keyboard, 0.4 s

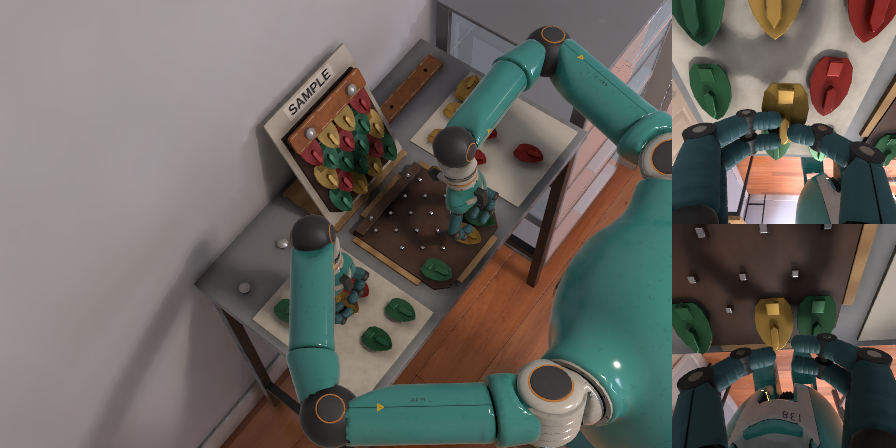R 133 1495 764, 18 97 -16, 63 0 77, 14, tips 0 -16 129, 12 15 131, -12 15 131. L -108 1496 606, 18 97 -15, 65 0 76, 5, tips 0 12 128, 12 -10 130, -12 -10 130. Base. Camera 1546, -8 88 46, 100 9 0

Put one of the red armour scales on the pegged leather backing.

R> d51 r19 w68 L> d82 r20 w44 q1 x5 thumb 0 -1 0 index 0 3 0 middle 0 1 0
